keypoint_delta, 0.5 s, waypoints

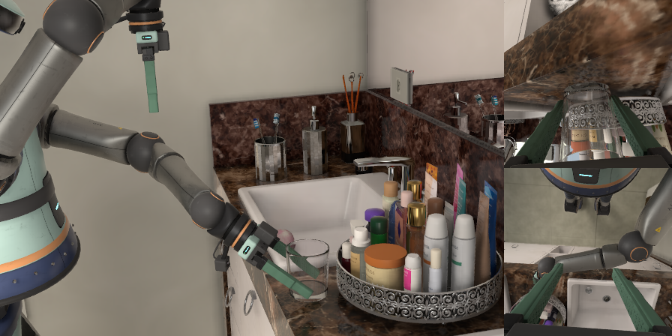R -206 246 1294, 0 100 0, -16 0 99, 80. L 76 563 1126, 79 57 -22, 26 1 97, 73. Camera 600, -2 29 96, 100 5 0

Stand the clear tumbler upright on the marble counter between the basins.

R500500500 L500511500498499490503499509
